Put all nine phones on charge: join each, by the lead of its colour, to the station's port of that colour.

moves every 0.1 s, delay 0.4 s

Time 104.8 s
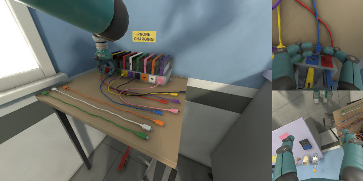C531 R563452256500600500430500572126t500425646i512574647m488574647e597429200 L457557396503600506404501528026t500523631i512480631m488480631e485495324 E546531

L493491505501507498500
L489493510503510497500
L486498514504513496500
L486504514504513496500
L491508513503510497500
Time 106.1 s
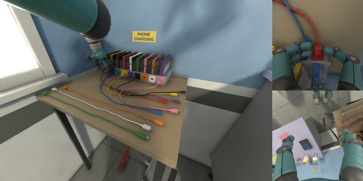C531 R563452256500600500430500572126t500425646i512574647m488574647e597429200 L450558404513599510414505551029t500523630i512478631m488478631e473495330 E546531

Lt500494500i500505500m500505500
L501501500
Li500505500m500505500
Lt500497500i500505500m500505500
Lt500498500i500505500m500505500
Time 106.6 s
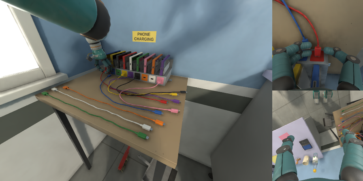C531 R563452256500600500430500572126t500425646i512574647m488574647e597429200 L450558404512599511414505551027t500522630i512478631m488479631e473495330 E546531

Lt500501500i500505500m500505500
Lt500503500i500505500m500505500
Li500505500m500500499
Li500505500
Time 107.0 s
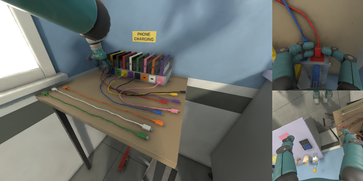C531 R563452256500600500430500572126t500425646i512574647m488574647e597429200 L450559404512599511414505551015t500517630i512485631m488485631e473495330 E546531

L500500501499499500500i500505500
L501499502498497501500i500505500
L502499503498496502500t500493498i500503498m500504499
L503499503498496502500t500488495i500506495m500508497
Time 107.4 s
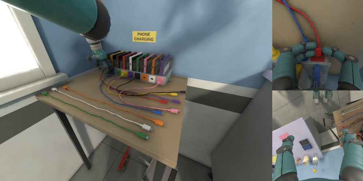C531 R563452256500600500430500572126t500425646i512574647m488574647e597429200 L450559404512599511414505551014t500520630i512491631m488486631e473495330 E546531

L503499504498497501500t500485492i500510493m500511495
L503499504498498500500t500487493
Lm500510495
L502499504500499500500
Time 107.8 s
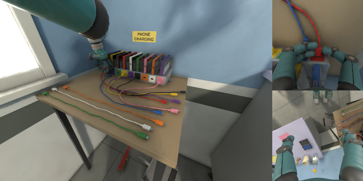C531 R563452256500600500430500572126t500425646i512574647m488574647e597429200 L450558405510599508412505547011t500517629i512493631m488487630e472494331 E546531

Lm500511495
hold
hold
L502500503
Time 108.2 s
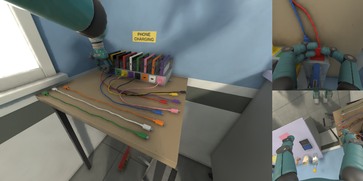C531 R563452256500600500430500572126t500425646i512574647m488574647e598429200 L451558405510599506410506544008t500515629i512493630m488488630e470493331 E546531

L502500502
L501500500
L500500499e504497500
L499500498
L499500498t500490495i500508496m500508496
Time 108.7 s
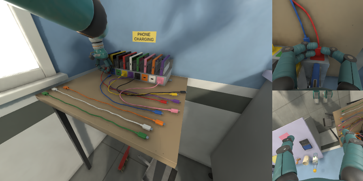C531 R563452256500600500430500572126t500425646i512574647m488574647e597429200 L451558405509599506410506544008t500515629i512493630m488488630e470494331 E546531

Lt500491495
Lt500489494i500509496m500509496
Lt500488493i500510495m500510495
Lt500487492i500511494m500511494
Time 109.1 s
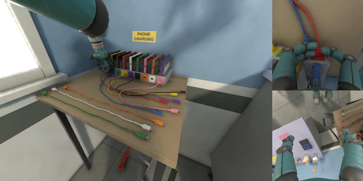C531 R563452256500600500430500572126t500425646i512574647m488574647e597429200 L451558404510599507410506544008t500515629i512493630m488488630e472493331 E546531

hold
Lt500491494i500505496m500507496
Lt500499499i500494499m500498499
L500500499t500505500i500487500m500492500
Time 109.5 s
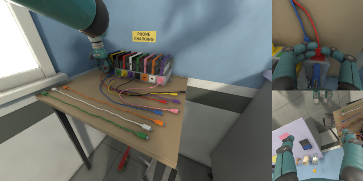C531 R563452256500600500430500572126t500425646i512574647m488574647e597429200 L451558404510599507410506544008t500516629i512493630m488488630e472493331 E546531

Lt500507500i500487500m500492500
Lt500507500m500493500
L500500499t500503500m500497500
L499498498i500499500
L498495495t500499500
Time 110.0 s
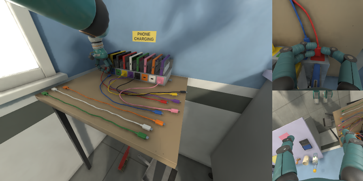C531 R563452256500600500430500572126t500425646i512574647m488574647e597429200 L451558404510599506410506544013t500517629i512488630m488485630e472493331 E546531

L494490489
L493487481500499500500t500496500i500504500m500504500
L503486468497494503500t500497499i500502499m500502499
L513488459495489506500t500497500i500503500m500503500
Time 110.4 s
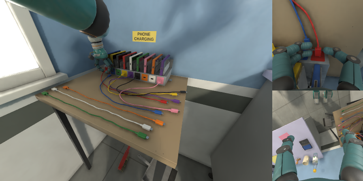C531 R563452256500600500430500572126t500425646i512574647m488574647e597429200 L450558404510599506410506544026t500522629i512479630m488479630e473493331 E546531

L515498467495489506500t500498499i500502499m500502499e532503479
L511510482495491505500t500493497i500506498m500506498
L504513494497495503500t500500499i500501500m500501500
L498510500t500496499i500504499m500504499
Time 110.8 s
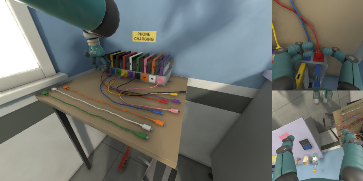C531 R563452256500600500430500572126t500425646i512574647m488574647e598429200 L450552392507600505408504538021t500519629i512482630m488482630e487494323 E546531

L498505501t500503503i500498502m500498502
Lt500502502
hold
hold
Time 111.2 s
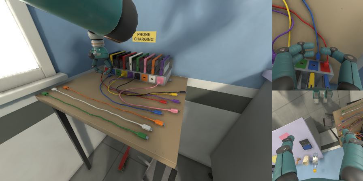C531 R563452256500600500430500572126t500425646i512574647m488574647e597429200 L454555385500600500404500527014t500516627i512485629m488485629e490496320 E546531

L501502501500497500500
L502505501499494500500
L502510501499493501500
L502513502500492501500
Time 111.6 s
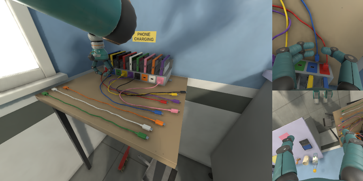C531 R563452256500600500430500572126t500425646i512574647m488574647e597429200 L453556386500600500404500528017t500517629i512484631m488484631e490496320 E546531

L502512503500494500500
L502510504
L501507503
L500504502
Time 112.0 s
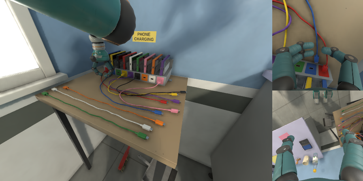C531 R563452256500600500430500572126t500425646i512574647m488574647e597429200 L454558386500600499402500520017t500518629i512483631m488483631e489497320 E546531

hold
L500501500
Lt500495500i500504500m500504500
Li500505500m500505500
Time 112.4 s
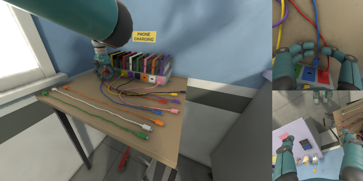C531 R563452256500600500430500572126t500425646i512574647m488574647e597429200 L455563387500600499401500515017t500518629i512483631m488483631e488499321 E546531

Lt500495500i500505500m500505500
Lt500496500i500505500m500505500
Li500505500m500505500
Lt500497500i500505500m500505500
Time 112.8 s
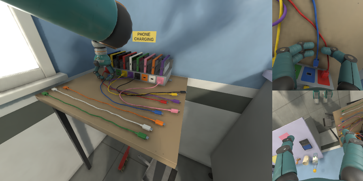C531 R563452256500600500430500572126t500425646i512574647m488574647e597429200 L454563388500600499401500515011t500514629i512486631m488486631e488499321 E546531

Lt500497500i500505500m500505500
Lt500496500i500505500m500505500
Lt500496500i500505500m500505500
Lt500496500i500506500m500506500
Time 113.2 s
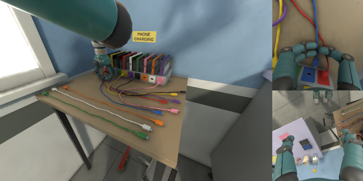C531 R563452256500600500430500572126t500425646i512574647m488574647e597429200 L454563388500600499401500515003t500511629i512491631m488491631e488499321 E546531

Lt500499499i500502499m500502499
Lt500496497i500504497m500504497
Lt500494496i500505496m500505496
Lt500493496i500506496m500506496
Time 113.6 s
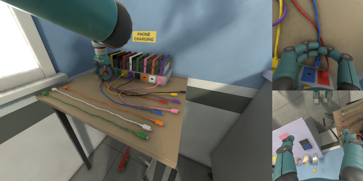C531 R563452256500600500430500572126t500425646i512574647m488574647e597429200 L455563387500600499401500515000t500509630i512495632m488495632e488499321 E546531

hold
hold
L500499498t500491494i500508495m500508495
L500498495t500489493i500509495m500509495
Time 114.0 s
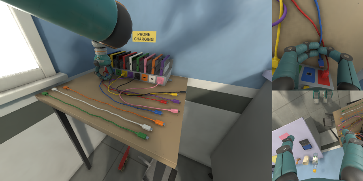C531 R563452256500600500430500572126t500425646i512574647m488574647e597429200 L455563387500600499401500515000t500508630i512496631m488496631e488499321 E546531

L501497491
L502497485i500508495m500508495
L503498483
L502500484e513500490
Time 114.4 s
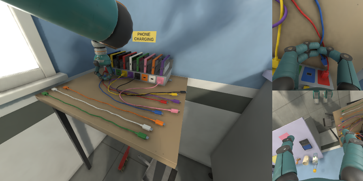C531 R563452256500600500430500572126t500425646i512574647m488574647e597429200 L455563387500600499401500515000t500508630i512497631m488497631e488499320 E546531

L501501488
L501502493m500508495
L501501497
hold
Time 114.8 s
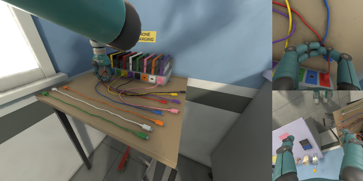C531 R563452256500600500430500572126t500425646i512574647m488574647e597429200 L456562381500600500401500515000t500507630i512497631m488497631e493500317 E546531

hold
hold
Lt500492494i500506496m500506496
Lt500500497i500497498m500497498
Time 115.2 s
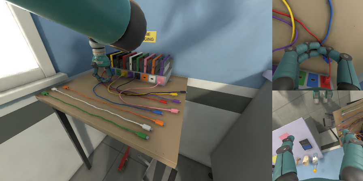C531 R563452256500600500430500572126t500425646i512574647m488574647e597429200 L456562378500600500401500515000t500507630i512497631m488497631e495500314 E546531

Lt500508499i500489499m500488499
Lt500511500i500486500m500486500
Lt500511501i500488501m500488501
Lt500505501i500494501
Lt500502500i500498500
hold
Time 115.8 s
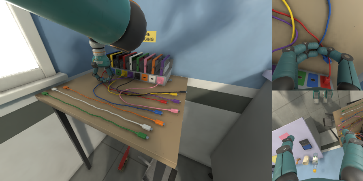C531 R563452256500600500430500572126t500425646i512574647m488574647e597429200 L456562378500600499401500515002t500511629i512492630m488492630e495500314 E546531

L500498500
L500495500
L500490502501501500500t500503500i500496500m500497500
L501485505502502500500
L502487511502505499500i500497500
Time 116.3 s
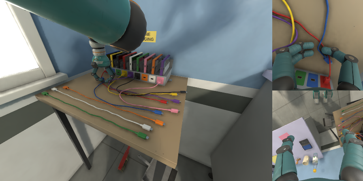C531 R563452256500600500430500572126t500425646i512574647m488574647e597429200 L456562378500600499401500515018t500518629i512483631m488483631e495500314 E546531

L504494517504508499500
L504499518504507499500
L502500513503505499500
L501500506502503500500
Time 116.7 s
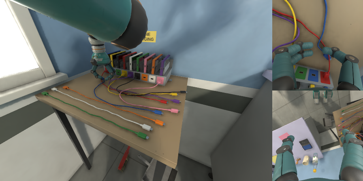C531 R563452256500600500430500572126t500425646i512574647m488574647e597429200 L456558379500600501401500517022t500520629i512481631m488481631e496498315 E546531

hold
L500500500
hold
Lt500498500i500501500m500501500
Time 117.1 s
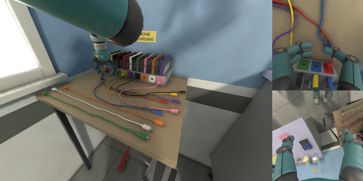C531 R563452256500600500430500572126t500425646i512574647m488574647e597429200 L457556386502600506404500527024t500521629i512480631m488480631e494497317 E546531

L500500500500498500500t500495500i500505500m500505500
L500500499499496500500
L500501498499492500500t500499500i500501500m500501500
L499501498499487499500t500497498i500502498m500503498
L498501497499484499500t500501499i500501499m500502499e502494501
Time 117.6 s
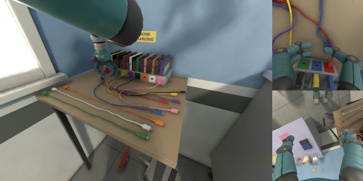C531 R563452256500600500430500572126t500425646i512574647m488574647e597429200 L457556386501600507404500527024t500521629i512480631m488480631e494497317 E546531

L498500497499482500500t500497498i500505498m500505498
L499500497498481500500t500494497i500507498m500506498
L498501497498482500500t500499501i500500501m500500501
L498501497498481500500t500502503m500497502
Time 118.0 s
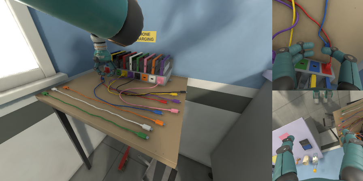C531 R563452256500600500430500572126t500425646i512574647m488574647e597429200 L457557385501600505401501512015t500516628i512484630m488484630e494496317 E546531

L498501497499481500500
L498501496499482500500t500502501m500498501
L498501496498481500500
L499501497498483499500
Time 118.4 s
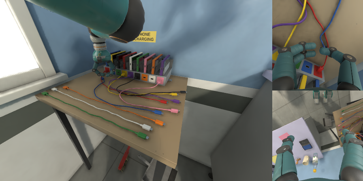C531 R563452256500600500430500572126t500425646i512574647m488574647e597429200 L456557384500600503401501487007t500513627i512488628m488489629e494495318 E546531

L499503498499486499500e500496502
L499504499499490500500
L500505499
hold
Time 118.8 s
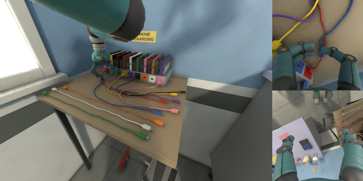C531 R563452256500600500430500572126t500425646i512574647m488574647e597429200 L456558382500600501409500459014t500516629i512485630m488485631e495495318 E546531

hold
L500500500
hold
hold
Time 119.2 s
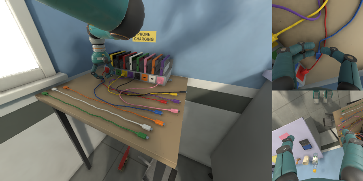C531 R563452256500600500430500572126t500425646i512574647m488574647e597429200 L455559382500600500416500445014t500516629i512485630m488485631e494494318 E546531

L500501500
L500503500
L500505500
L500507500
L500507500
L501505500501499500500
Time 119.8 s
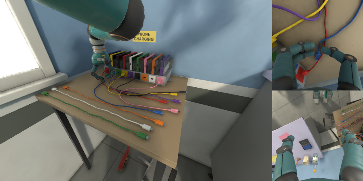C531 R563452256500600500430500572126t500425646i512574647m488574647e597429200 L455560382500600500416500446014t500516629i512485630m488485631e494494318 E546531

L501503500
L500501500500500500500
hold
Lt500499500m500501500
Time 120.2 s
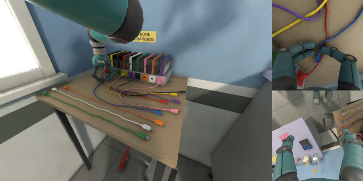C531 R563452256500600500430500572126t500425646i512574647m488574647e597429200 L455562382500600500416500446014t500516629i512485630m488485631e494496318 E546531

hold
Lt500498499i500501499m500502499
Lt500496500i500504500m500504500
Lt500499500i500501500m500501500
Lt500499500m500501500
Lt500501500i500500501
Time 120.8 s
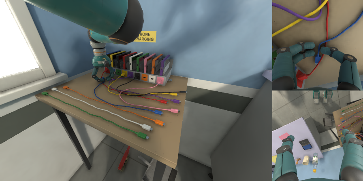C531 R563452256500600500430500572126t500425646i512574647m488574647e597429200 L455563382500600500416500445012t500515629i512485630m488486630e494496318 E546531

Lt500499500i500501500m500502500
Li500503500
Li500501500
Lt500501500m500500501
L501500499500501500500t500499500i500501500m500501500
L504500499500504500500t500500501i500500501m500501500
L508500497500508500500t500498500i500501500m500502499
L511500495500511500500t500499500m500499500
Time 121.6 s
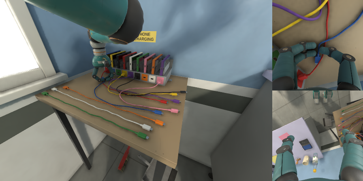C531 R563452256500600500430500572126t500425646i512574647m488574647e597429200 L455563382500600500416500445007t500513629i512488630m488490630e494496318 E546531

L513500494500513500500m500499500
L513500495500513500500
L510500496500510500500
L506500497500507500500t500501500i500499500m500499500
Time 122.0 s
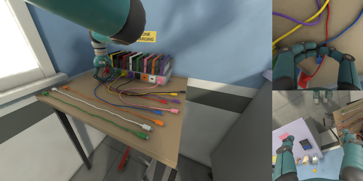C531 R563452256500600500430500572126t500425646i512574647m488574647e597429200 L458563381500600500412500453005t500512629i512489631m488490630e495496317 E546531

L503500499500504500500t500504500i500496500m500496500
L501500500m500496500
Lt500503500
Lt500501500i500499500m500499500
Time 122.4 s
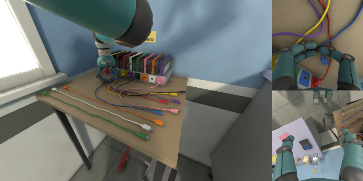C531 R563452256500600500430500572126t500425646i512574647m488574647e597429200 L463563379500600500405500468005t500512629i512489631m488489631e498497313 E546531

L500499500t500503500i500496500m500497500
L500496500t500501500i500498500m500499500
L500493501t500506500i500492500m500494500e502493501
L498490503501500501500i500492500
L496489508503501501500i500495500
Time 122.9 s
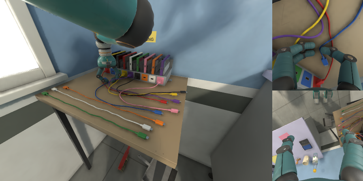C531 R563452256500600500430500572126t500425646i512574647m488574647e597429200 L463563379500600500404500471013t500515629i512486630m488486631e499497313 E546531

L494491512504502501500i500499500
L494493511504502501500
L496496508503501501500
L498498504i500501500
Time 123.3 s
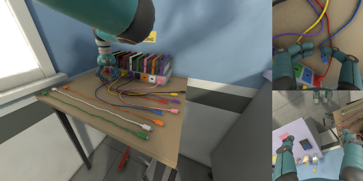C531 R563452256500600500430500572126t500425646i512574647m488574647e597429200 L463559380500600502404500471024t500521629i512479630m488480631e499495314 E546531

hold
hold
Lt500499500m500501500
L499501501500498500500i500501500m500501499
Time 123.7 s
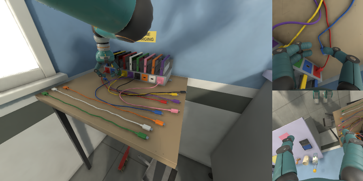C531 R563452256500600500430500572126t500425646i512574647m488574647e597429200 L461557384498600507404500473026t500522629i512479630m488479631e498495315 E546531

L498502501500494500500t500498499m500502499
L496503502500490500500t500499500m500501500
L494504503500486500500t500499500i500501500m500501500
L493505503500483500500t500499500m500501500
L493505503500482500500t500501500i500500501m500500501
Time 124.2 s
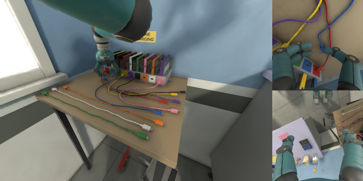C531 R563452256500600500430500572126t500425646i512574647m488574647e597429200 L460557384498600507404500470024t500521629i512480630m488480630e498495315 E546531

L494506503500483500500t500499500i500501500m500501500
L495508503500486500500t500500501i500501500m500500501e495499505
L496509502500491500500m500501500
L498508501m500500499
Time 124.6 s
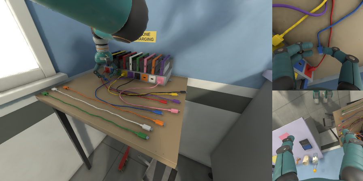C531 R563452256500600500430500572126t500425646i512574647m488574647e597429200 L457559386496600506415500447022t500520629i512480630m488481630e496495317 E546531

L499506501m500500499
L499504501
L500502500m500500501
hold
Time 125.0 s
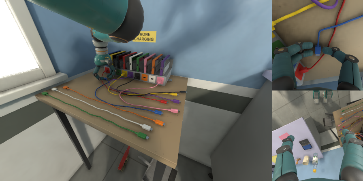C531 R563452256500600500430500572126t500425646i512574647m488574647e597429200 L455563386496600505424500435022t500520630i512481630m488482631e494496318 E546531

hold
L500502500
hold
L500502500
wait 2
L500502501
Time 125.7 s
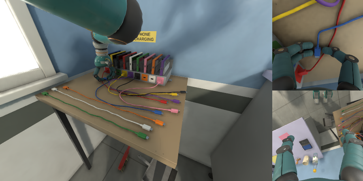C531 R563452256500600500430500572126t500425646i512574647m488574647e597429200 L455564387495600505424500435021t500520629i512481630m488481631e493496318 E546531

Lt500496500i500504500m500505499
L499502501i500505500
Lm500505500
Lt500497500i500504500m500505500
Lt500497500i500504500m500505500
Lt500502501i500504501m500499500
Li500504500
Li500505500
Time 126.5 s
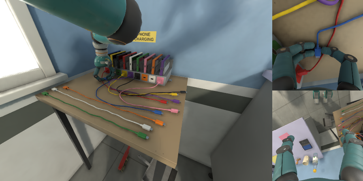C531 R563452256500600500430500572126t500425646i512574647m488574647e597429200 L455564387495600505424500435014t500517629i512486630m488486631e493496318 E546531

Li500505500
hold
Lt500496499i500501499m500503499
Lt500491496i500504497m500507496
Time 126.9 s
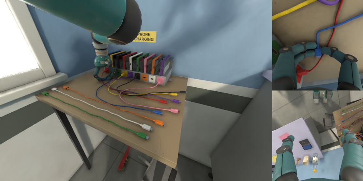C531 R563452256500600500430500572126t500425646i512574647m488574647e597429200 L455564387495600505424500435012t500517629i512490630m488486631e493496318 E546531

Lt500487494i500507495m500511495
Lt500487494i500509495m500511495
Lt500488494
Lt500487493
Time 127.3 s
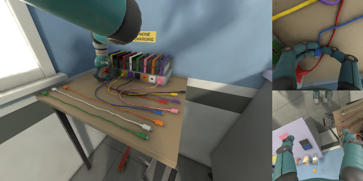C531 R563452256500600500430500572126t500425646i512574647m488574647e597429200 L455564387495600505424500435011t500518629i512493630m488486631e493496318 E546531

Li500509495
hold
hold
L500500499
